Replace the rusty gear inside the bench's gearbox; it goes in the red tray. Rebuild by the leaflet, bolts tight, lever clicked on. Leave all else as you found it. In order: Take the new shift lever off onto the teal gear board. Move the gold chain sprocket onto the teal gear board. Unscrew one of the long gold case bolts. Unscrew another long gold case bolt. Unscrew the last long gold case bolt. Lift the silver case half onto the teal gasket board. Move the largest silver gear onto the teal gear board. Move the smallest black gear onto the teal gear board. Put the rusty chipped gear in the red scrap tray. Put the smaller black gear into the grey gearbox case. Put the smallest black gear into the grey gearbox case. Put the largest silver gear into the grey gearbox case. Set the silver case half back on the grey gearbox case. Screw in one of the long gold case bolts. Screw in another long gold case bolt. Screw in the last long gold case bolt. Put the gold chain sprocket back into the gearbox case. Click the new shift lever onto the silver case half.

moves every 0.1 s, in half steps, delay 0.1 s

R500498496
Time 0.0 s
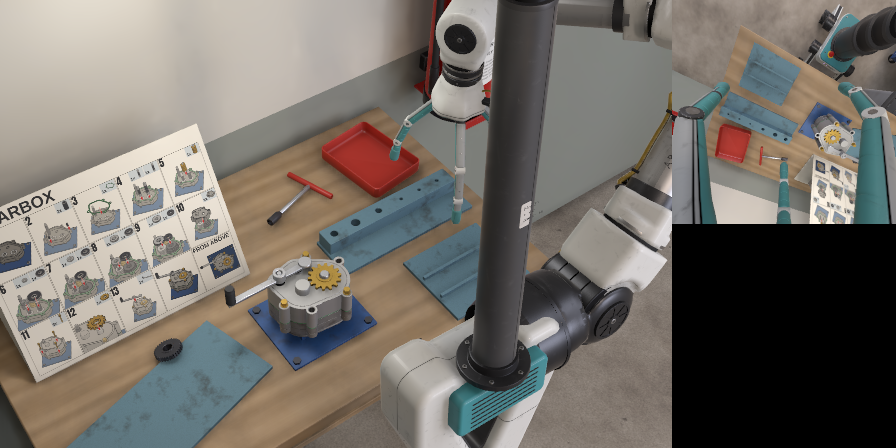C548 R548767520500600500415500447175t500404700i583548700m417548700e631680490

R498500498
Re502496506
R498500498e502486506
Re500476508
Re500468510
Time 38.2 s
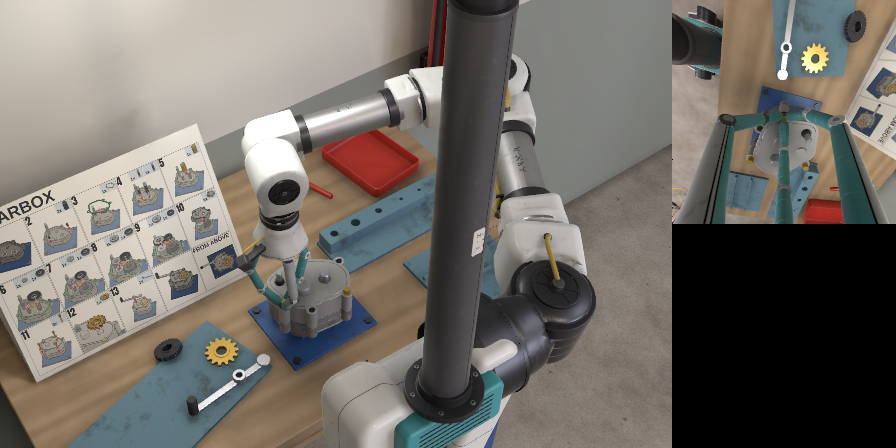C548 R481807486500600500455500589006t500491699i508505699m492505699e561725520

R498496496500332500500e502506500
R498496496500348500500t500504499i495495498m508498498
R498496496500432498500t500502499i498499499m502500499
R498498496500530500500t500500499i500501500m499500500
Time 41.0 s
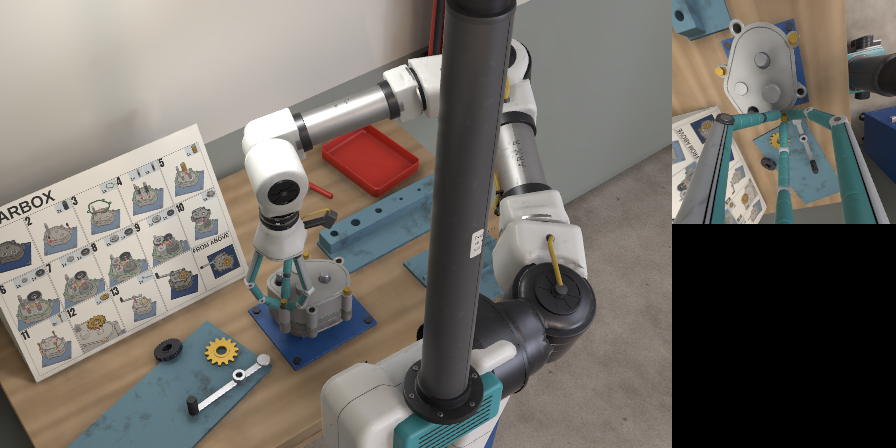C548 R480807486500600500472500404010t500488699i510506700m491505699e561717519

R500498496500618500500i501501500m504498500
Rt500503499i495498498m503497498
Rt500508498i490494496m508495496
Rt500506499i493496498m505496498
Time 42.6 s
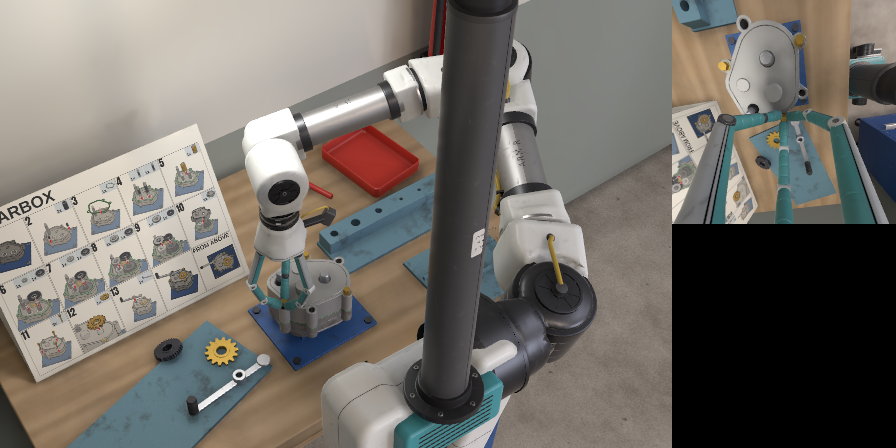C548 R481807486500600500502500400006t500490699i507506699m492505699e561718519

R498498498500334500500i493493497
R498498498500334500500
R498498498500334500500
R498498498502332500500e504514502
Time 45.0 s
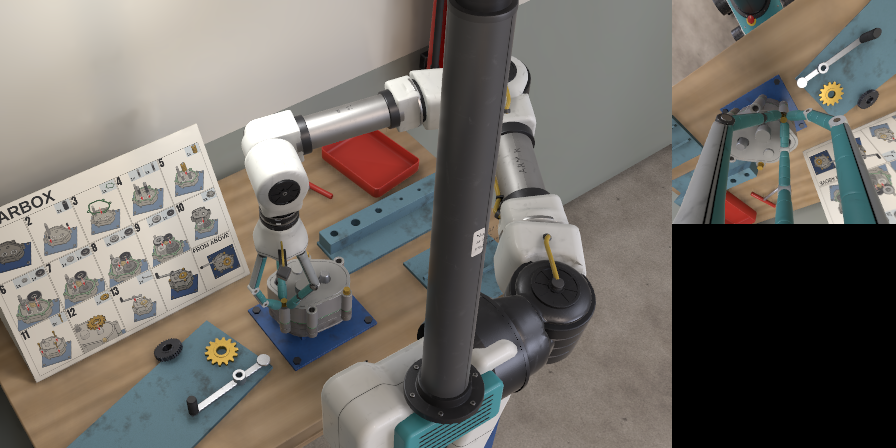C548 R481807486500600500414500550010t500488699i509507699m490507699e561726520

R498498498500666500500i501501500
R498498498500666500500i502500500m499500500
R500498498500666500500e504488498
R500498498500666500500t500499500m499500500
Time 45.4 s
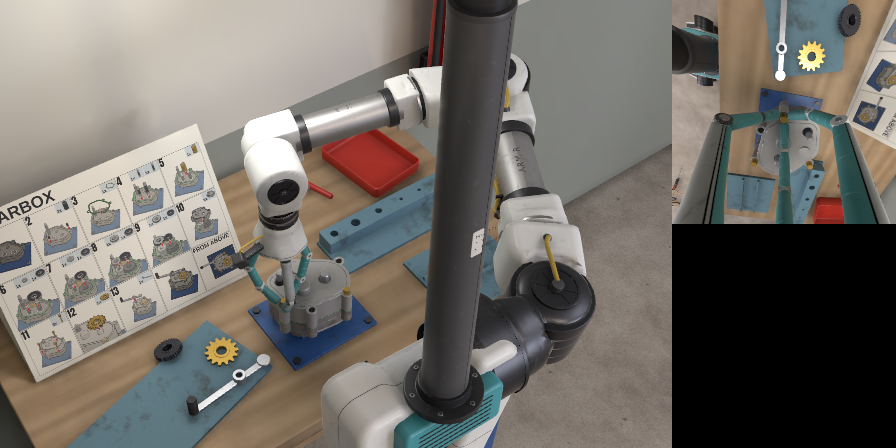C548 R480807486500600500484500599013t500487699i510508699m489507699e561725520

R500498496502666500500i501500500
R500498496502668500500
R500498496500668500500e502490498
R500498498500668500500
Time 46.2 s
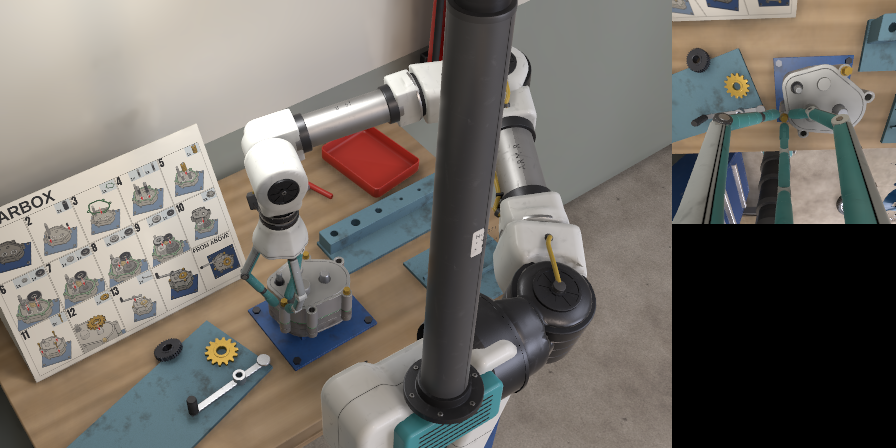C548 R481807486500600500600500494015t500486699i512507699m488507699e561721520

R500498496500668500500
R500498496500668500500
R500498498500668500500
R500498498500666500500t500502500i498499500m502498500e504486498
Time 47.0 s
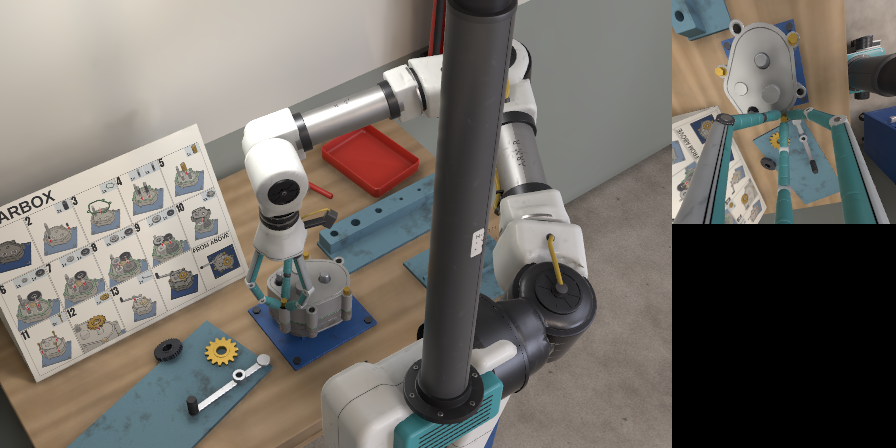C548 R481807486500600500472500404009t500488699i510506699m490506700e561717519

R498498496500618500500t500501500i499499499m502499499
R500498496500570500500t500505498i493497497m506495497
Rt500507498i491496496m509494497
R500498498t500505498i494498498m506496498
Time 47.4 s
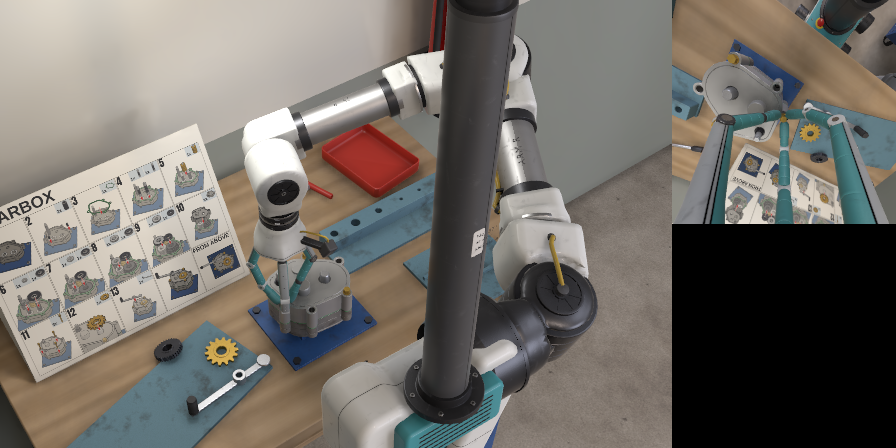C548 R480807486500600500417500444008t500489699i509504699m492505699e560715518

hold
hold
R498498498500450500500m506496498
R498498498500400500500i494497498
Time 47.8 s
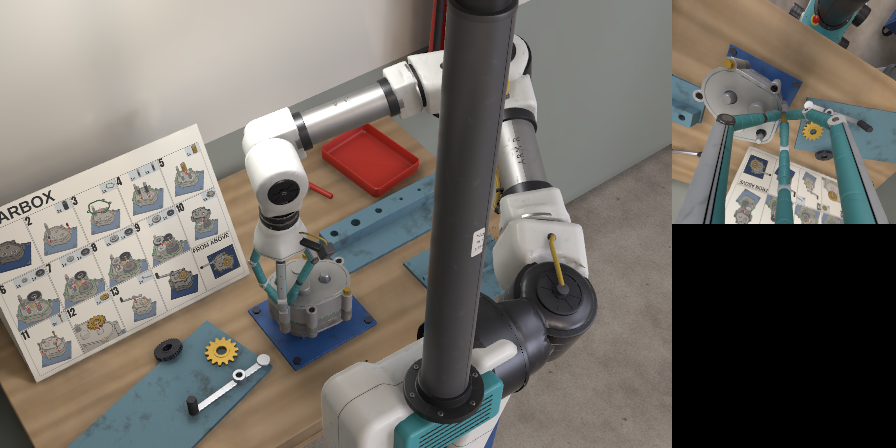C548 R481807486500600500415500448007t500490699i509504699m492505699e560715518

R498498498500360500500m507496498
R500498498502342500500i493496497m508497497e508518504
R500498498502336500500t500505499i493495497m509497497
R500498496502334500500i492494497e504512502
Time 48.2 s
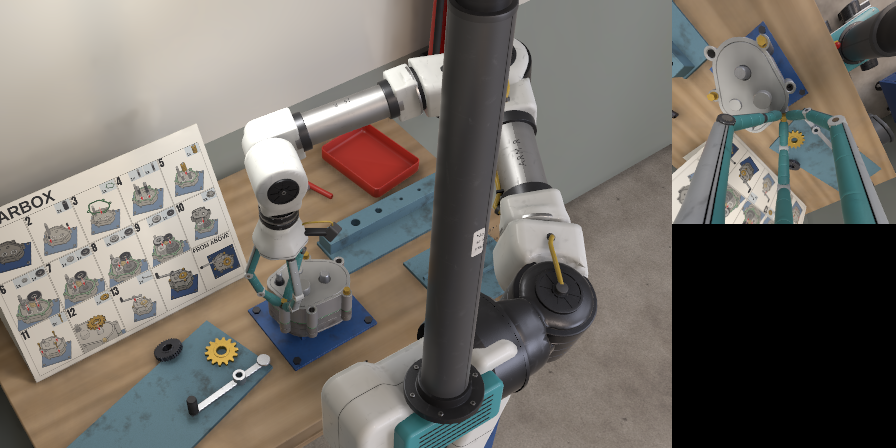C548 R480807486500600500459500409006t500490699i508505699m492504699e561717519

R498496498500334500500i493494497
R498498498500334500500t500505498m509497497
R498498498500334500500e506512502
R498498498500334500500
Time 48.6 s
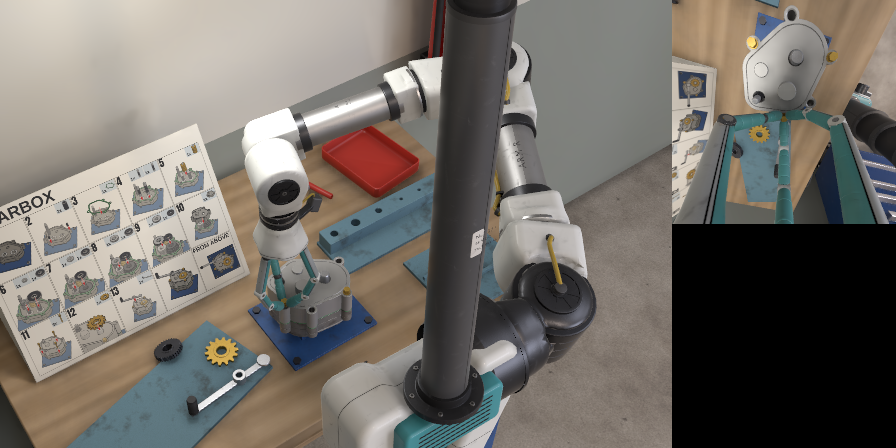C548 R481807486500600500545500411006t500490699i508505699m493505699e561719519

R498498498500332500500
R498498496500332500500
R500498498500332500500e508512502
R498498498500334500500
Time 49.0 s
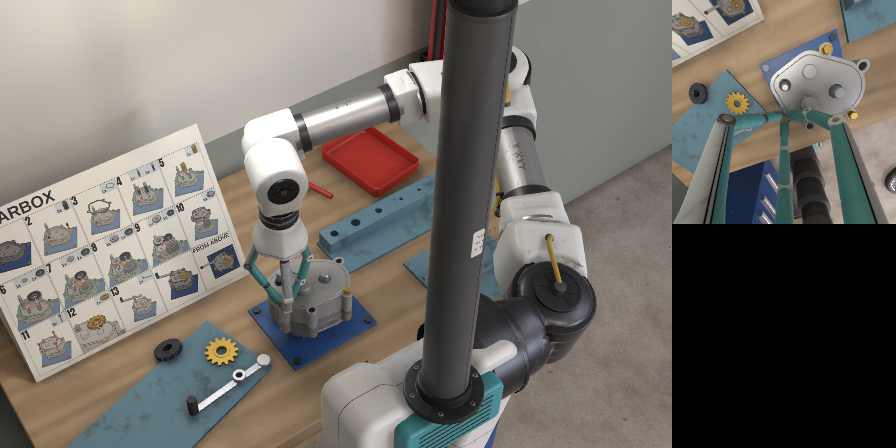C548 R481807486500600500598500480006t500491699i508505699m493505699e561721520

R498498496500334500500i493493497m510496496
R498498496500334500500
R498498496500332500500e506510502
R498498498500332500500
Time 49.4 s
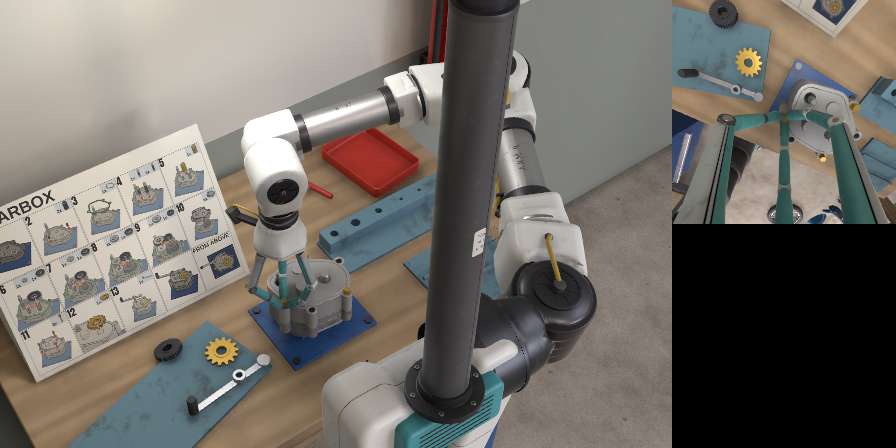C548 R481807486501600500577500564006t500491699i508505699m493505699e561723520

R498496496500332500500
R498498496500334500500
R498498496500334500500e510506502
R498498496500334500500
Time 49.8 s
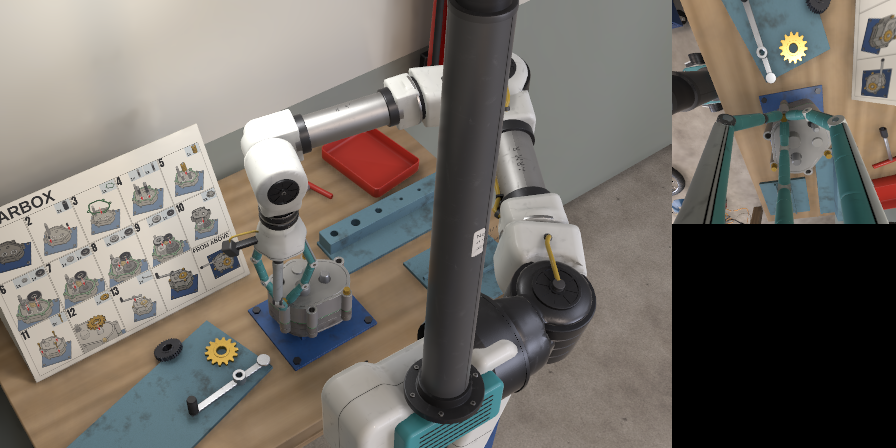C548 R481807486500600500498500600006t500490699i508504699m492505699e561724520

R498498496500332500500m511497496
R498498496500332500500
R498498496500332500500e504510500
R500498496500350498500t500504499i495495498m508498497
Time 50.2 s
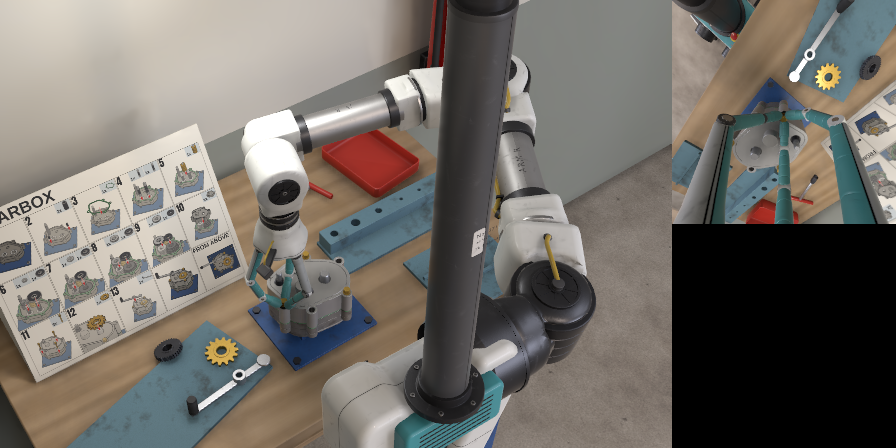C548 R480807486500600500421500561006t500490699i508504699m493505699e561726520

R500498496500432498500t500501499i498499499m503499499
R500498496500528500500t500499500i500501500m499500500
R500498496500606500500t500499500i501501500m499501500e506496500
R500498496500646500500t500498500i502501500m498501500
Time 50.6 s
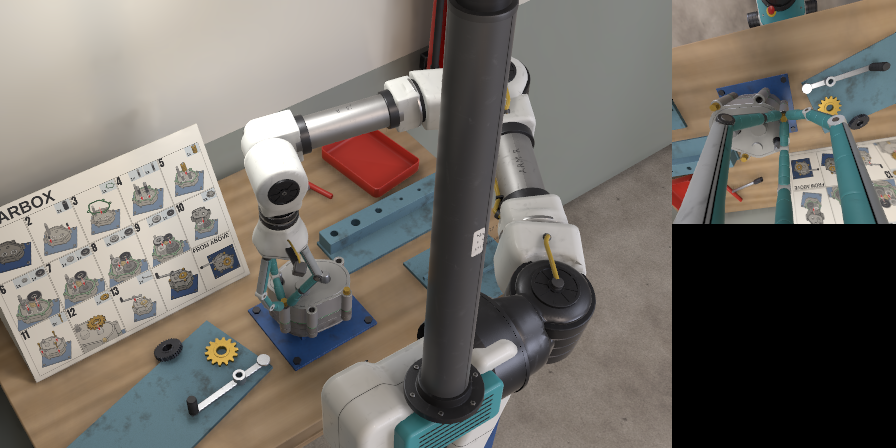C548 R480807486500600500401500516007t500489699i509505699m492505699e561726520

R498498496500660500500t500498500
R498498498500664500500m499500500e506494500
R500498498500666500500t500501500
R500498498500668500500t500501500
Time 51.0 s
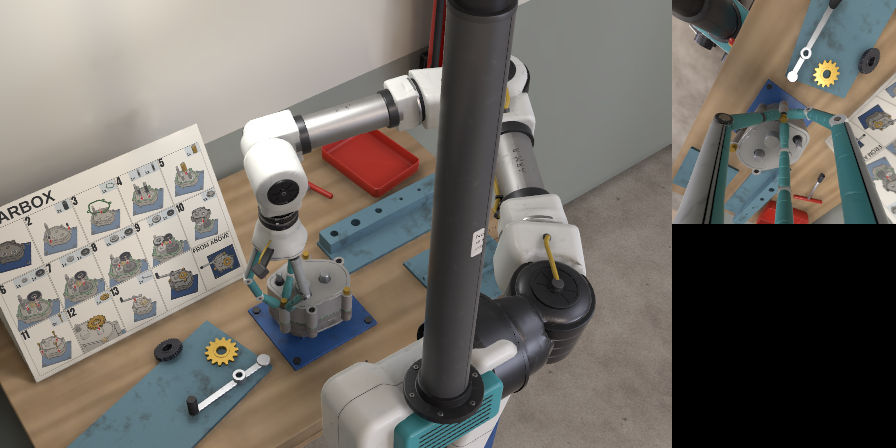C548 R480807486500600500443500582012t500487699i511505699m490507699e561725520

R500498498500668500500t500500501i502501500m498500500e504488498
R500498498502668500500
R500498496502666500500t500499500i501501500
R498498496502666500500t500499500
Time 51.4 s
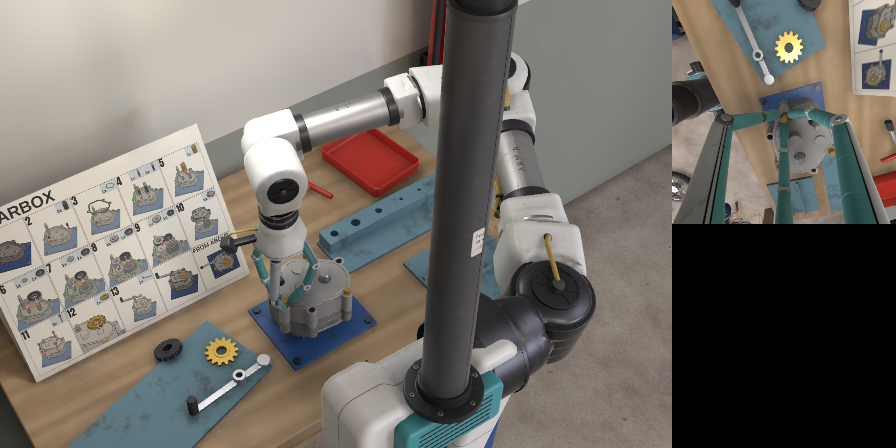C548 R481807486500600500529500596014t500487700i512506699m488507699e561724520

R500498496500666500500i500501500e508494500
R500498498500666502500
R500498498500668500500
R500498496500668500500e504486498
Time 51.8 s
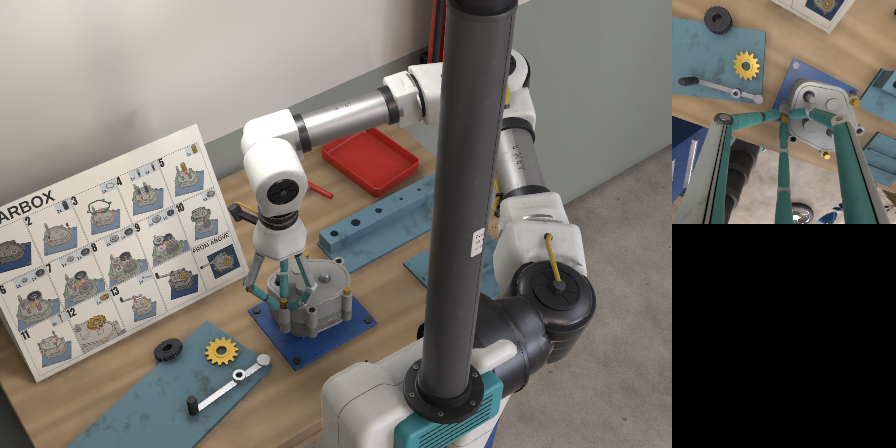C548 R480807486500600500593500538015t500486700i512507699m488507700e561722520

R498498498500668500500
R498498498502666500500
R500498498502666500500
R500498496500666500500e504486498
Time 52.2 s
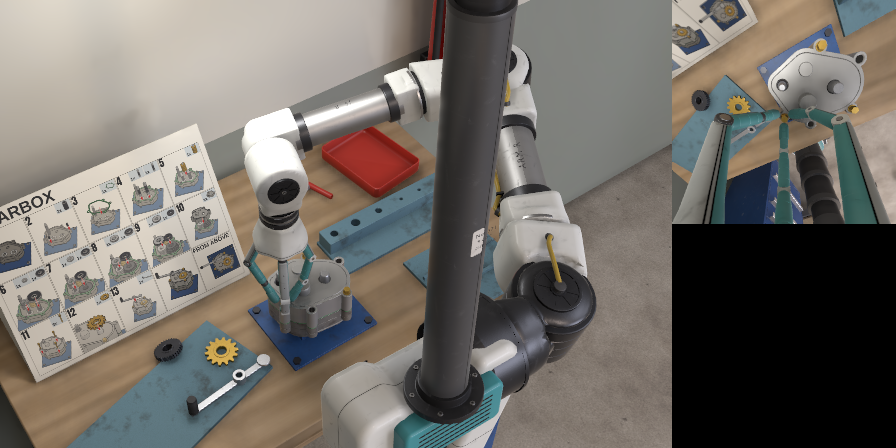C548 R480807486500600500587500451015t500486700i512507700m488507700e561720519

R498498498500666500500
R498498498500668500500t500503500i498498500m503499500
R500498498500668500500t500505500i496497500m504498500
R500498496500668500500t500505500m504498500
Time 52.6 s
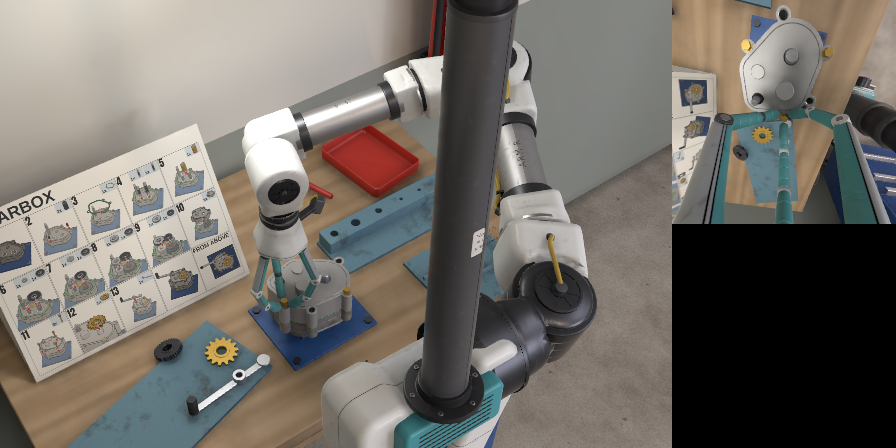C548 R480807486500600500517500401014t500487700i512507699m488507700e561718519

R500498496500666500500t500501500i495498500m504497500
R498498496500658500500t500502499i497499499m502499499e500482496
R498498496500616500500t500506497i493497497m507496497
R498498498500568500500t500509497i492496496m508494496
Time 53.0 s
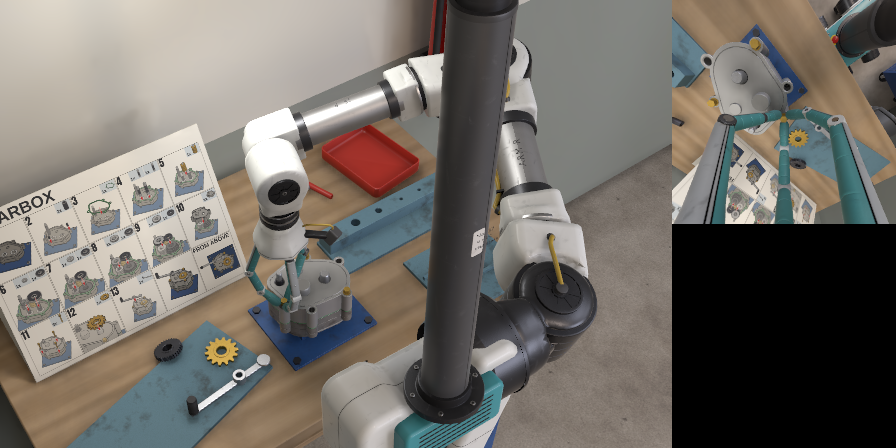C548 R481807486500600500434500425008t500489700i509504700m492506700e560716519

R500498498500530500500
hold
Rt500507498m506493497
hold
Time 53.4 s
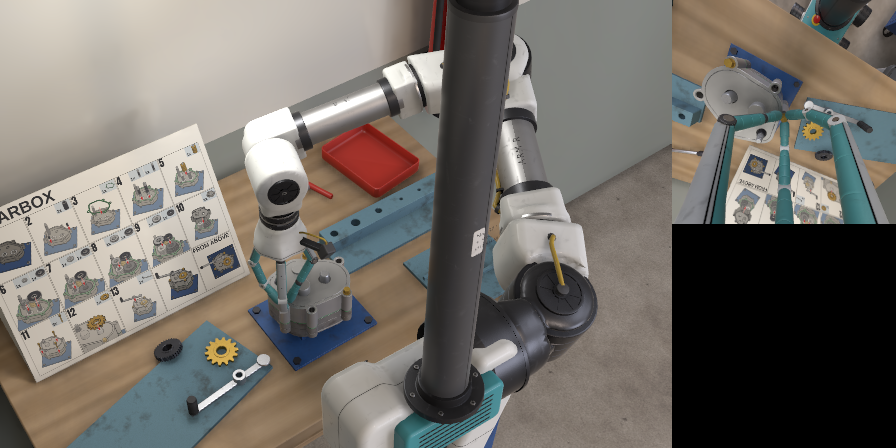C548 R481807486500600500415500448006t500490699i509504699m493505699e560715518

R498498496500492500500t500508498i491496497m507492497
R498498496500450500500t500508497m508492496
R498498496500402500500t500509497
R500498498500364500500t500506498i495497498m505495498
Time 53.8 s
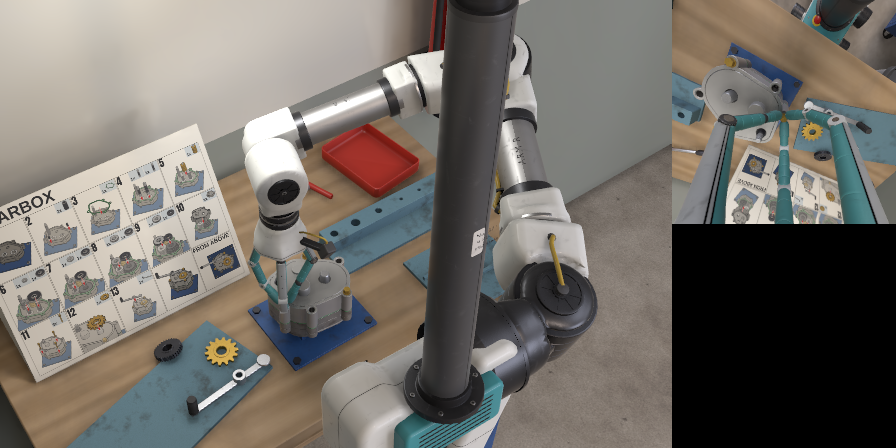C548 R480807486500600500418500443006t500490699i508504699m492505699e560715518

R498498498500344500500e508518504
R498498498500338500500t500507498i495495498m508496497
R498498498502334500500t500508497i494494497m509495496
R498498498502334500500t500509497i492493497m510494496e504512502
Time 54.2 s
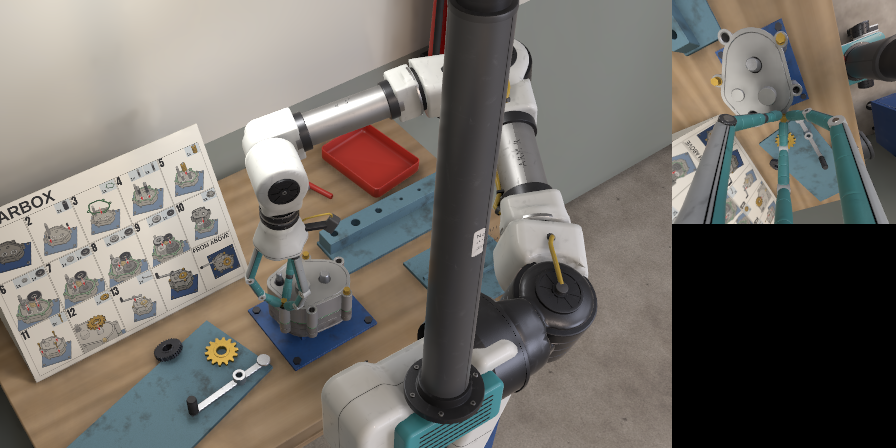C548 R481807486500600500480500402006t500490699i508505699m492504699e561718519

R498498496500332500500i492493496m509493496
R498498496500334500500
R498498496500334500500t500508497
R498498498500334500500e506512502
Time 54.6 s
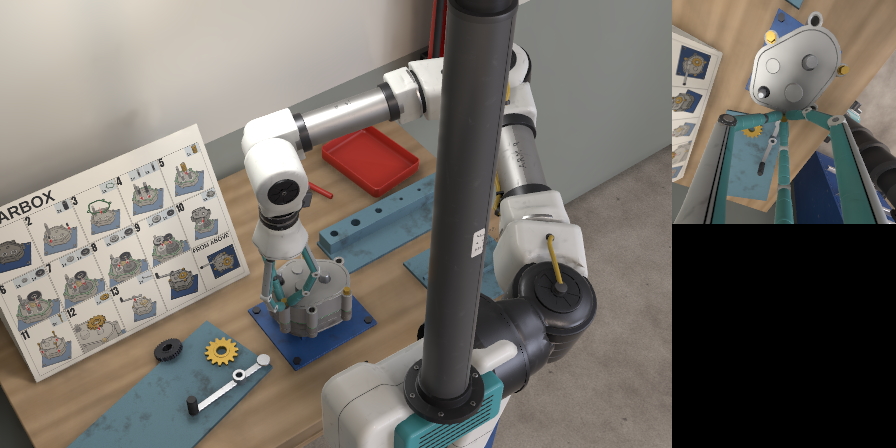C548 R481807486500600500564500423005t500491699i508505699m492504699e561720519

R498498496500332500500
R498498496500332500500
R498498496500332500500
R498498496500332500500e508508502
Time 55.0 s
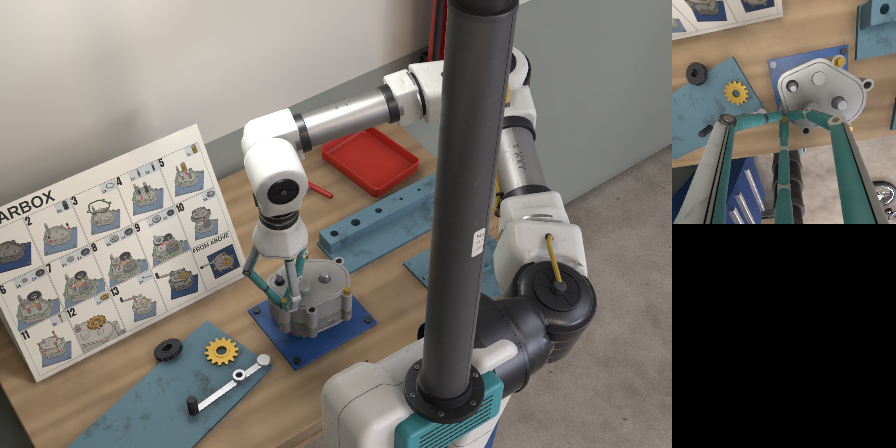C548 R481807486500600500600500502005t500491699i508505699m492505699e561722520

R498498496500334500500
R500498496500334500500
R500498496500334500500
R500498496500332500500i493492497m510493496
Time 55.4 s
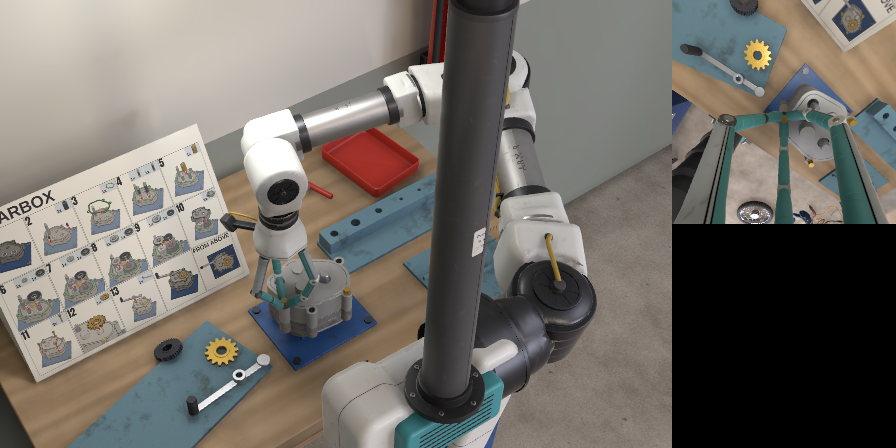C548 R481807486500600500561500579005t500491699i508505699m492505699e561723520

R498498496500332500500e508510502
R498498496500332500500
R498498496500334500500
R498498498500334500500e504508500
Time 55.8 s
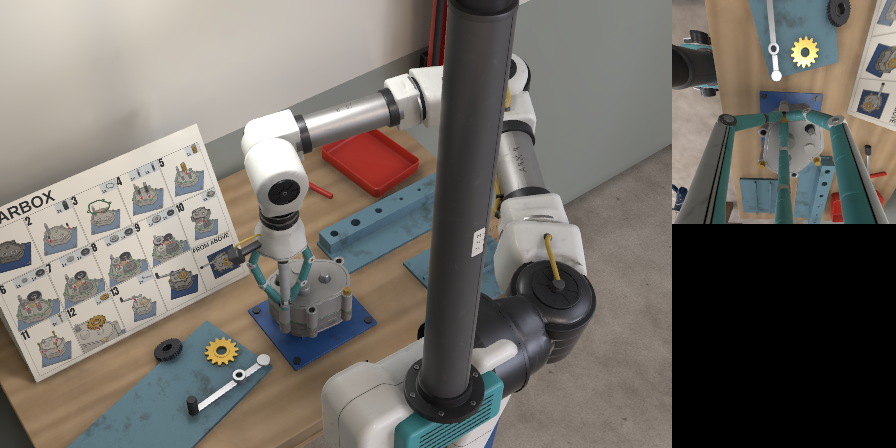C548 R481807486500600500476500597005t500491699i508505699m492505699e561725520

R500498498500334500500
R500498498500332498500
R500498496500340498500
R500494496500382498500
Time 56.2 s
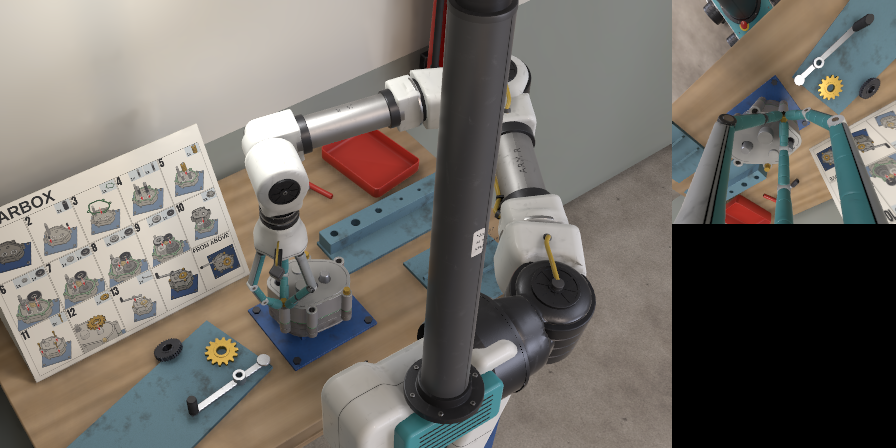C548 R480807486500600500409500542005t500491699i508504699m492504699e561726520

R498490496500432500500m506496497
hold
hold
hold
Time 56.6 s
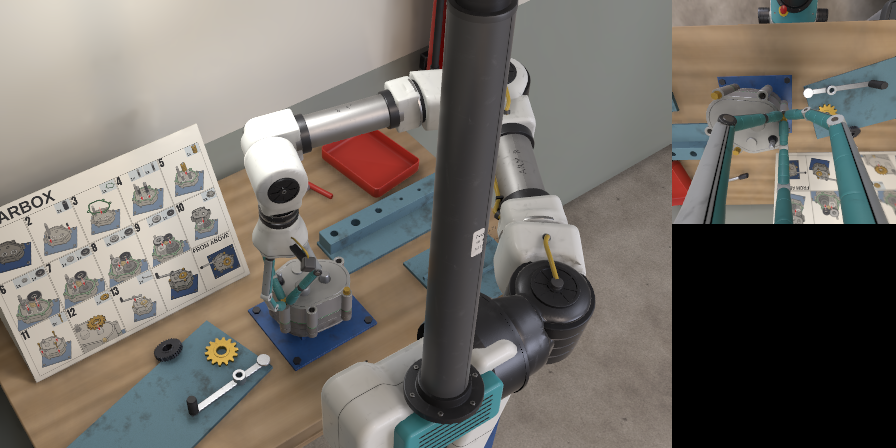C548 R480806486500600500400500493004t500491699i509503699m494503698e561727520

hold
R500498498
hold
Rt500509497i489492495m510493496
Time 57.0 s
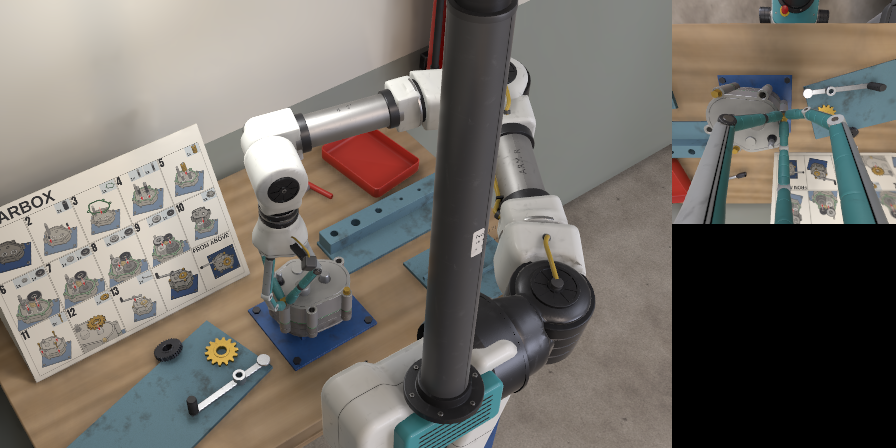C548 R480806486500600500400500492005t500491699i509503699m493504699e561727520

R500500498t500510497i488492494m512492495
R500502498t500507498i491494496m509494497
Rt500503499i497498499m503498499
Rt500500499i501501500m499500500
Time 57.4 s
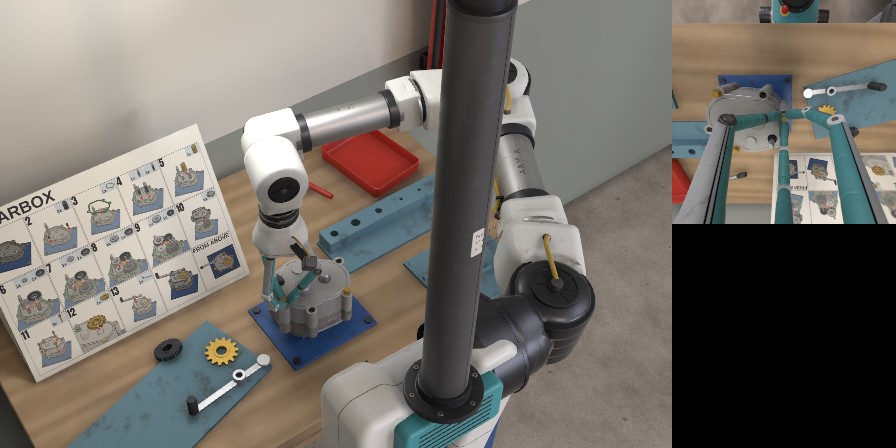C548 R480806486500600500400500492005t500491699i509503699m493504699e561727520

Rt500499500i501501500m499501500
Rt500498500i502501500m498501500
Rt500498500i502501500
hold
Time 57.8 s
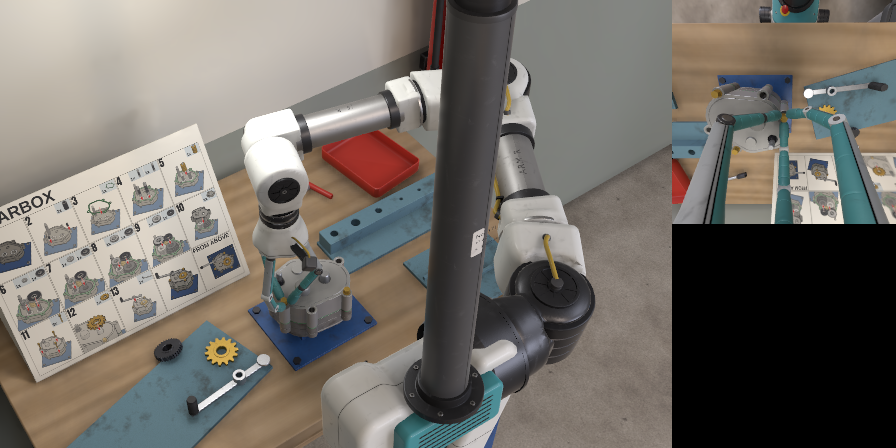C548 R481807486500600500400500492009t500489699i511504700m491505699e562727520

Rt500499500i502502500m498501500
R498496496t500499500i501502500
R498478496t500498500i500502500e502484498
R500458498500504500500
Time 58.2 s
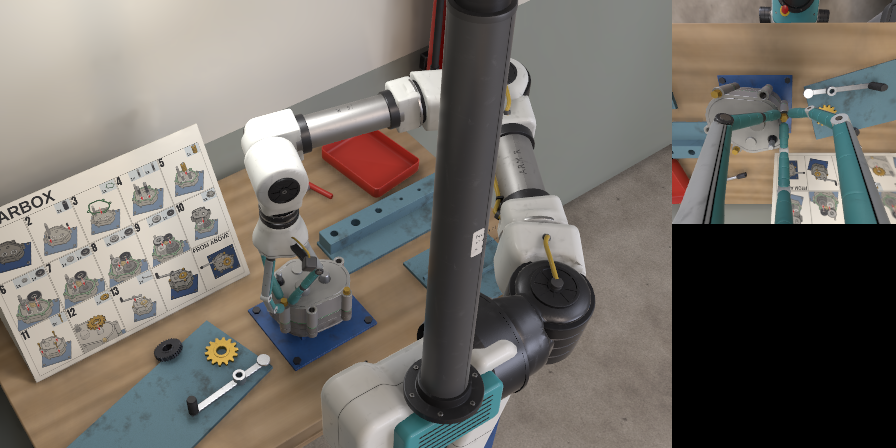C548 R481807486500600500400500492014t500487699i513506700m488507699e562727520

R500442502500524500500
R502438506500552500500t500500501
R504450510500590500500
R506466514500620500500e516478496
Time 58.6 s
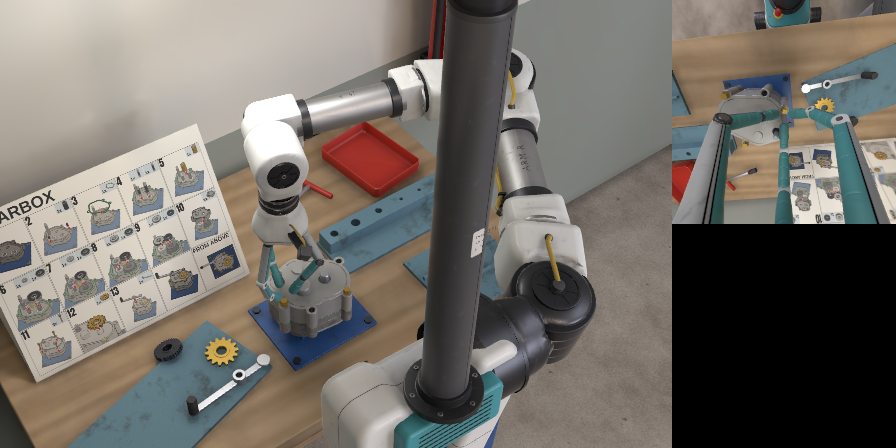C548 R481799486500600500400500507015t500486699i513507700m488507699e562723520

R508482518500640500500e518480496
R507490520500648500500e518480496
R507496520500652500500
R507498520500652500500
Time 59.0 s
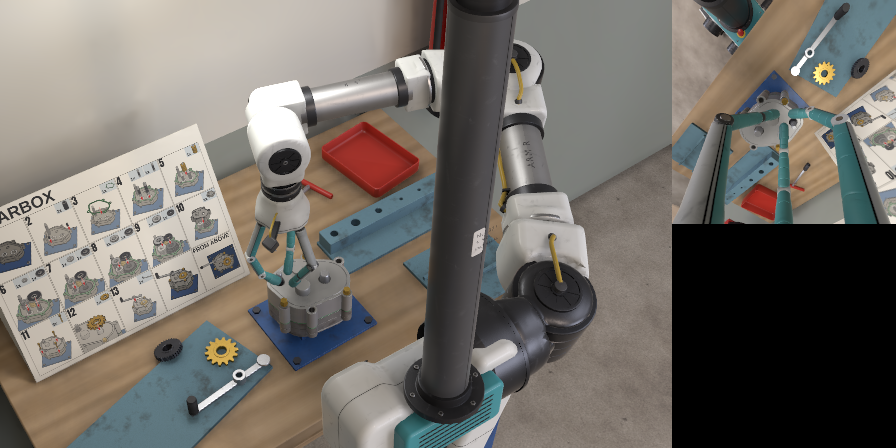C548 R482796489500600500431500572015t500486700i513507700m488507699e565719519

R507498520500654500500
R507496520502654500500e520490499
R505496520502654500500e516484496
R505498520502654500500e516484496
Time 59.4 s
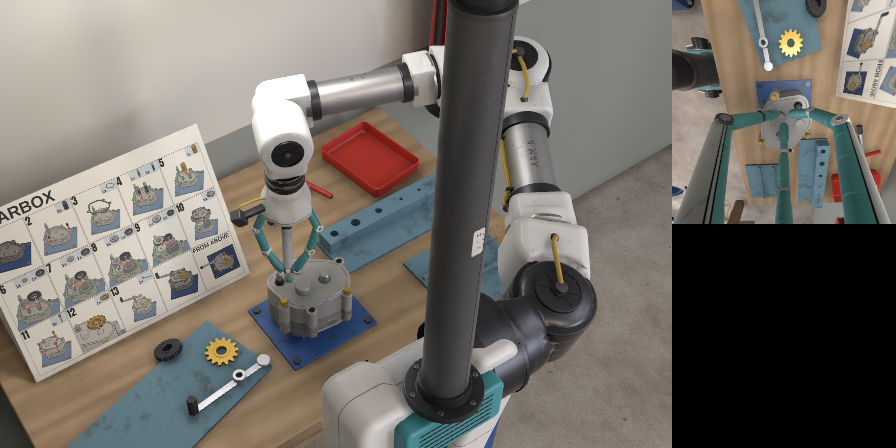C548 R483795493500600500506500600015t500486700i513507700m488507699e567718519

R507498520500654500500e520484497
R507498520500654500500
R507498520500654500500
R507498520500654500500
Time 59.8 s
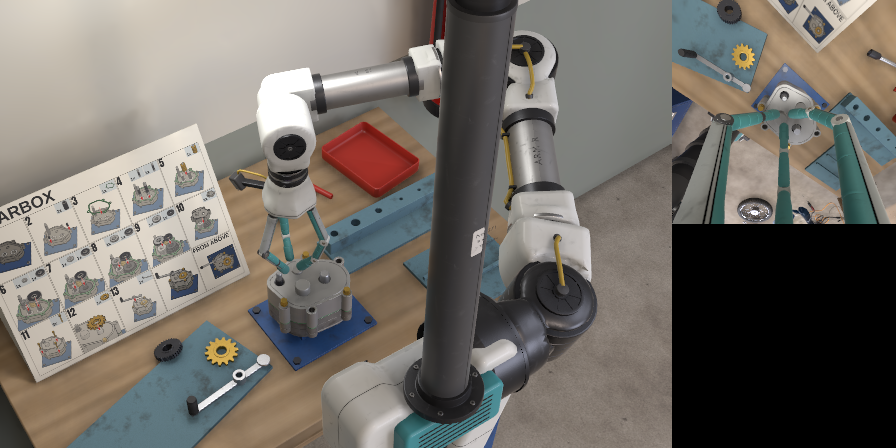C548 R484795497500600500577500563015t500486700i513507700m488507699e569715519

R505498520502654500500e514488496
R507498520502654500500e516488496
R505498520502654500500e514486496
R507498520500654500500e518488496
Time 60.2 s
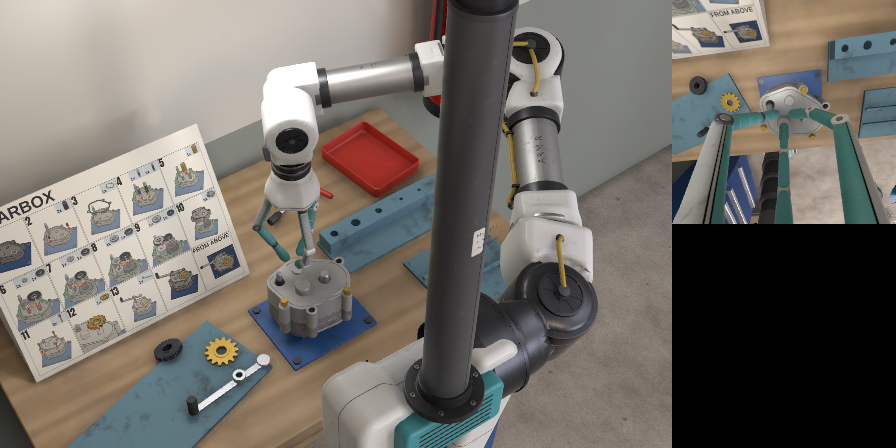C548 R485796500500600500599500486015t500486700i513507700m488507699e571713518

R507496520500654500500e512484494
R507498520500654500500
R506498518500654500500
R505498520502654500500
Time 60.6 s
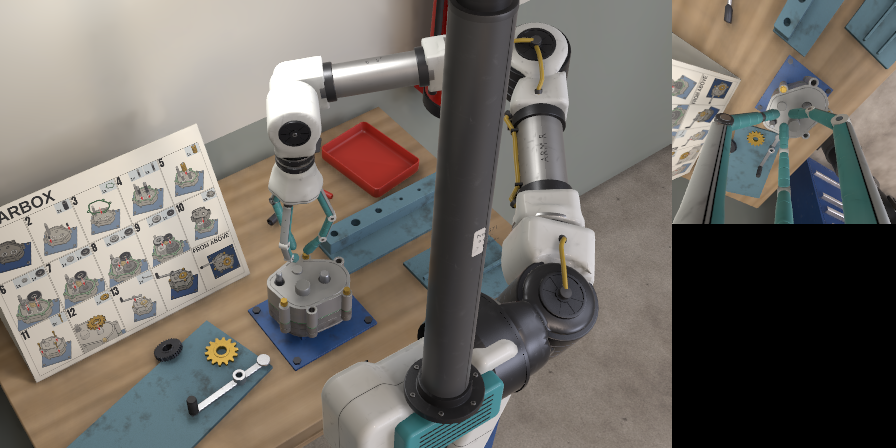C548 R486796504500600500556500417015t500486700i513507700m488507699e573710517

R507498520502654500500e512484494
R507498520502654500500e510484494
R507498520500654500500e512484494
R505500520500654500500e508484494
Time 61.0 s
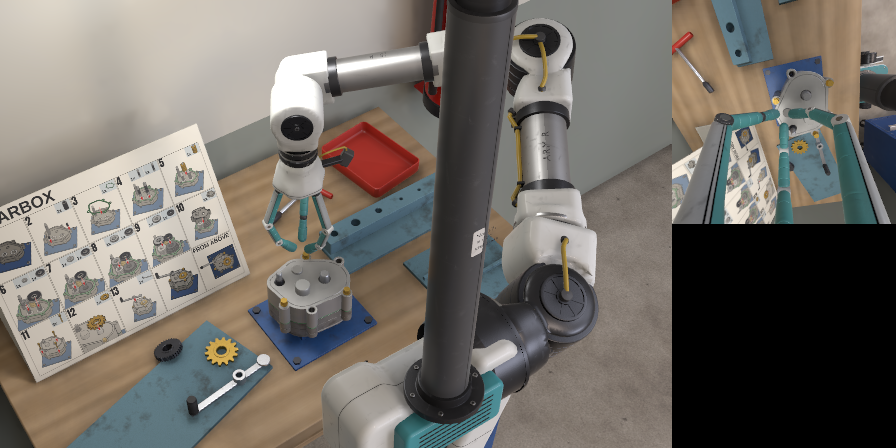C548 R488796507500600500477500403015t500486700i513507700m488507699e574708516

R505506520500652500500
R506516518500642500500
R506526512500612500500
R504536508500576500500
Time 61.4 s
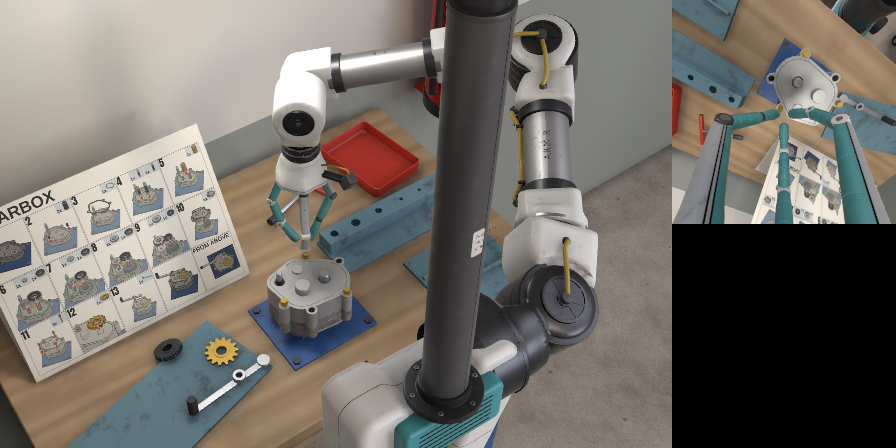C548 R489797511500600500415500448015t500486700i513507700m488507699e575706516

R502536504500542500500
R500532500
R500520498
hold
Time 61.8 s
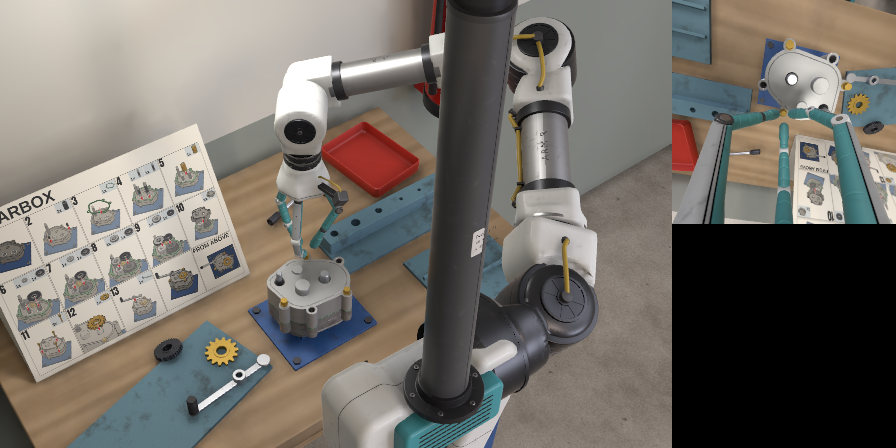C548 R489803512500600500404500471015t500486700i513507700m488507699e575707516

hold
hold
hold
R500506498502510500500
R500512498502518500500
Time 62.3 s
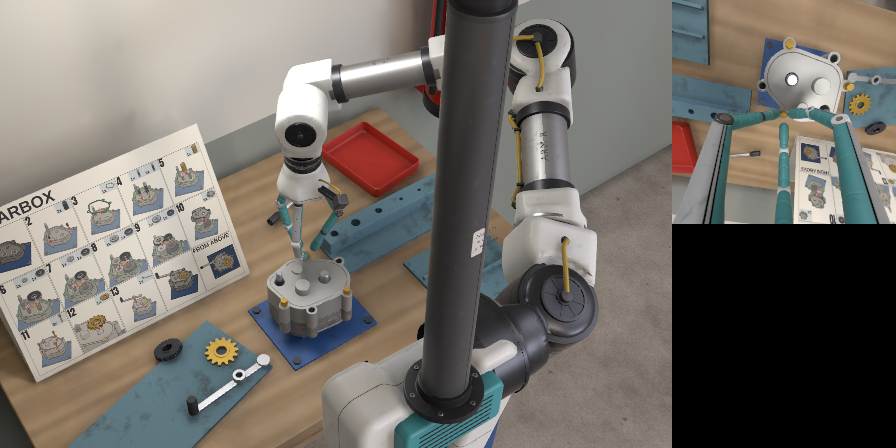C548 R489804512500600500404500472015t500486700i513507700m488507699e575708516

R500518498
R498520496500510500500
R498516496
hold
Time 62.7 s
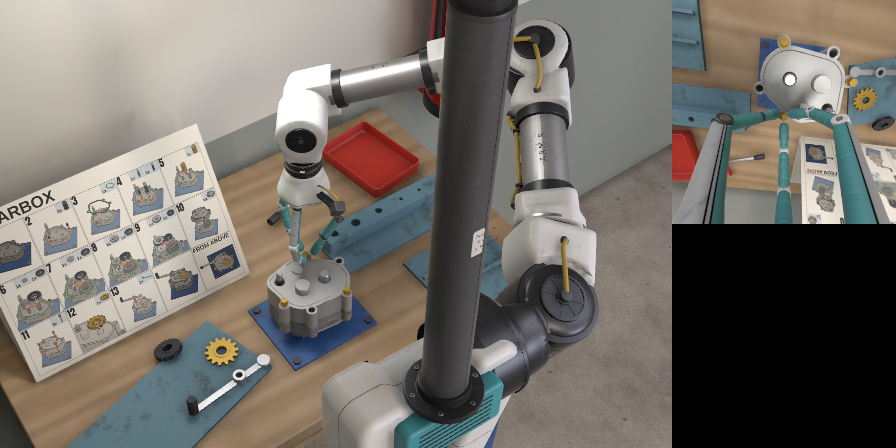C548 R489807512500600500402500479015t500486700i513507700m488507699e574709517

hold
Rt500504500i497499500m502499500
R500498498t500506500i496498500m504498500
Rt500506500i496498500
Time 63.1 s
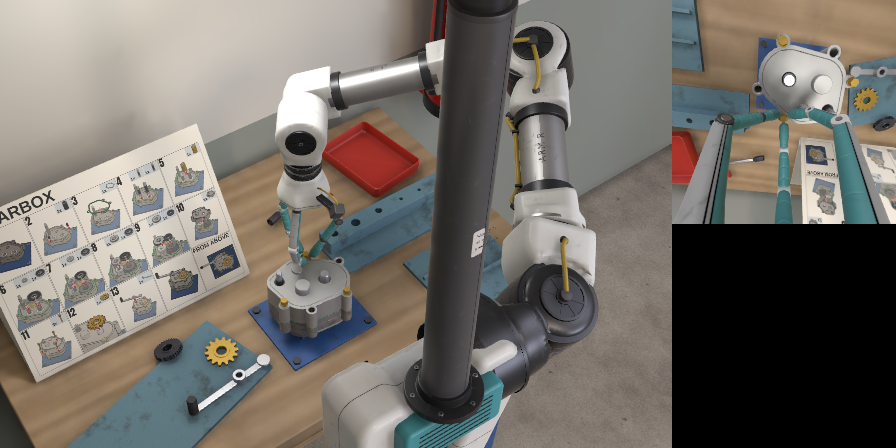C548 R489808512500600500402500479012t500488700i511507700m489506699e574709517

Rt500507499i496497500m504498500
Rt500501499i499500500m499500500
Rt500506498i494497498m505497498
Rt500509497i490494496m510494496
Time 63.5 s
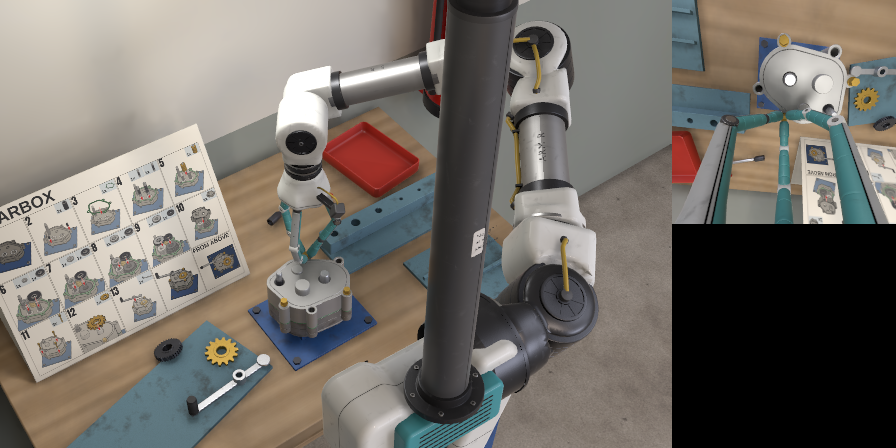C548 R489808512500600500402500479006t500492700i508505700m492505699e574709517

Rt500506498i494496497m507496497
Rt500506498i494496498m506496498
Rt500507497i493496497m506495497
Rt500508497i492496497m507494497
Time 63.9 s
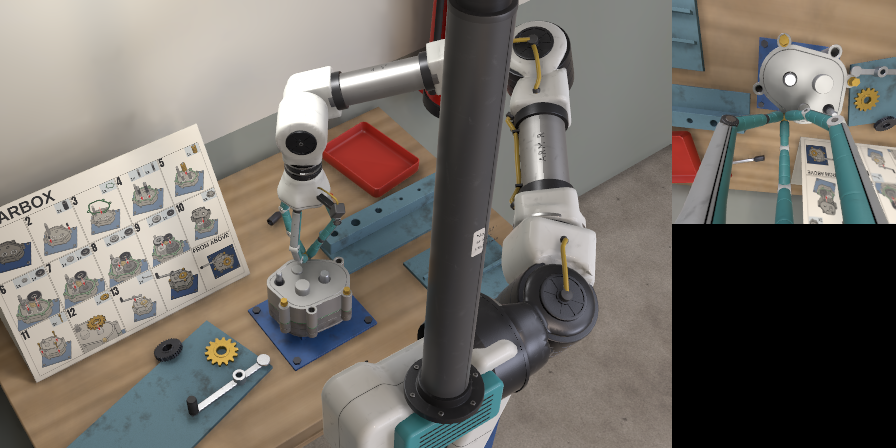C548 R489808512500600500402500479003t500493699i507504699m493505699e574709517

Rt500509497i490495496m508493496
hold
Rt500510496i489494495m510492495
Rt500508497i491495496m509494496
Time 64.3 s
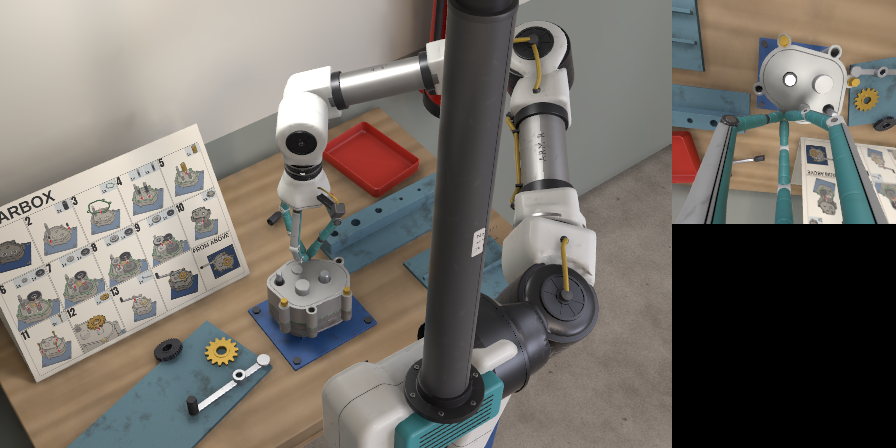C548 R489808512500600500402500479002t500493699i507503699m493504699e574709517

R498498496500492500500t500507497i493497497m507495497
R498498496500452500500e502502500
R498498496500402500500i491496497
R498498496500364500500t500510497i490495496m509494496
